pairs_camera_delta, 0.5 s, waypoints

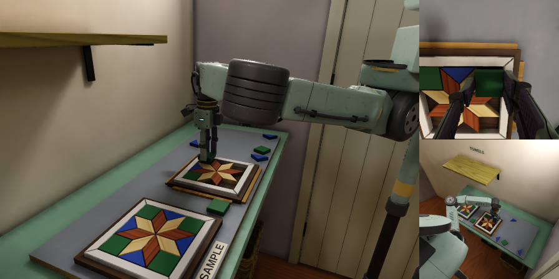R -9 40 839, -1 93 37, 38 -33 86, 44. Base. Camera 1164, 2 -93 -37

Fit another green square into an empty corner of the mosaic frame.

position x=-1 y=+7 z=+5 rotation rx=+0.0 ry=+0.4 rz=+0.2 grip=-7
